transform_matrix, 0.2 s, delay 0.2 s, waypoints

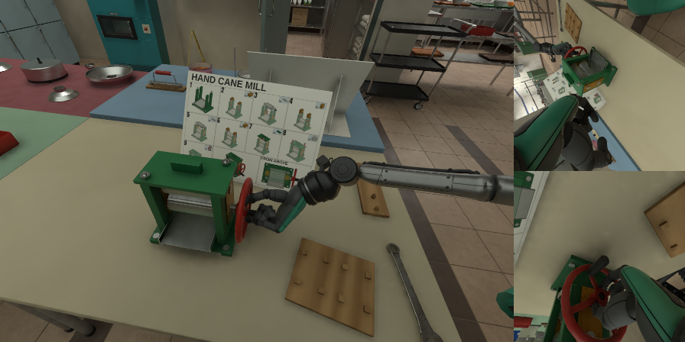R 447 -110 905, 44 90 -6, -32 9 -94, 7, tips 15 39 122, 16 77 125, 6 45 63, -10 43 56, -22 42 50. L 468 303 1081, 81 13 -57, 14 90 41, 16, tips 17 -25 107, 17 -69 108, 7 -44 74, -10 -40 66, -21 -39 60. Base. Head -17 36. Camera 138 -27 1302, 70 -24 -67, -29 -95 4
right matrix: 0.837 -0.325 0.441 0.447 -0.436 0.092 0.895 -0.110 -0.332 -0.941 -0.065 0.905; gripper: 0.007; thumb: 0.015 0.039 0.122; index: 0.016 0.077 0.125; middle: 0.006 0.045 0.063; ring: -0.010 0.043 0.056; little: -0.022 0.042 0.050
left matrix: -0.566 0.144 0.812 0.468 0.414 0.901 0.129 0.303 -0.713 0.409 -0.570 1.081; gripper: 0.016; thumb: 0.017 -0.025 0.107; index: 0.017 -0.069 0.108; middle: 0.007 -0.044 0.074; ring: -0.010 -0.040 0.066; little: -0.021 -0.039 0.060
base: 0.000 0.000 0.000
head: -0.302 0.621

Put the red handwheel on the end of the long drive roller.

right matrix: 0.840 -0.325 0.434 0.447 -0.429 0.090 0.899 -0.109 -0.331 -0.941 -0.064 0.905; gripper: 0.011; thumb: 0.015 0.036 0.122; index: 0.015 0.080 0.124; middle: 0.006 0.045 0.064; little: -0.021 0.041 0.051
left matrix: -0.566 0.144 0.812 0.468 0.414 0.901 0.128 0.303 -0.713 0.409 -0.570 1.081; gripper: 0.017; middle: 0.007 -0.044 0.073
base: 0.000 0.000 0.001
head: -0.296 0.621
